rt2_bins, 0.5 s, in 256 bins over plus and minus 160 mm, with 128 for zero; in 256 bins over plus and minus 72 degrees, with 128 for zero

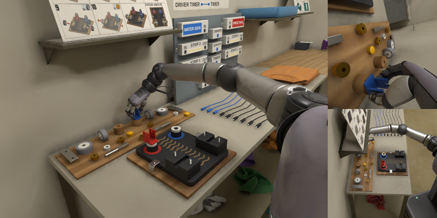R 622 -395 50, 40 -16 -90, 36 93 0, 26, tips 13 20 104, 20 59 105, 6 59 105, -8 34 52. Base. Camera 173 305 426, 38 -83 -40, -92 -40 -5

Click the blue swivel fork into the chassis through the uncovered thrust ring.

0 127 128 158 128 128 128 219 128 128 128 128 128 128 128 128 128 128 129 125 128 128 128
